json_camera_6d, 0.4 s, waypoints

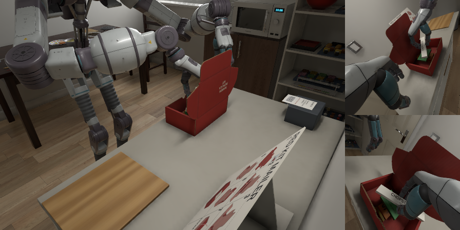R 91 -79 949, 0 83 55, 97 14 -21, 23, tips 22 36 153, 30 79 154, 6 79 154. L 227 -238 1109, 3 83 55, -23 -53 81, 61, tips 21 -18 153, 30 -99 154, 6 -99 154. Base. Camera 565, -2 -84 -54
{"right": {"position": [0.091, -0.079, 0.949], "rotation": [0.250, -0.533, 0.808, 0.968, 0.135, -0.210], "gripper": 0.023, "thumb": [0.022, 0.036, 0.153], "index": [0.030, 0.079, 0.154], "middle": [0.006, 0.079, 0.154]}, "left": {"position": [0.227, -0.238, 1.109], "rotation": [-0.973, 0.148, -0.174, -0.227, -0.534, 0.814], "gripper": 0.061, "thumb": [0.021, -0.018, 0.153], "index": [0.030, -0.099, 0.154], "middle": [0.006, -0.099, 0.154]}, "base": [0.000, 0.000, 0.000]}

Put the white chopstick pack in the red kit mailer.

{"right": {"position": [0.105, -0.079, 0.963], "rotation": [0.250, -0.533, 0.808, 0.968, 0.129, -0.214], "gripper": 0.008, "thumb": [0.023, 0.047, 0.150], "index": [0.030, 0.073, 0.152], "middle": [0.006, 0.075, 0.153]}, "left": {"position": [0.227, -0.238, 1.108], "rotation": [-0.974, 0.147, -0.175, -0.227, -0.533, 0.815], "gripper": 0.061, "thumb": [0.021, -0.018, 0.153], "index": [0.030, -0.099, 0.154], "middle": [0.006, -0.099, 0.154]}, "base": [0.000, 0.000, 0.000]}
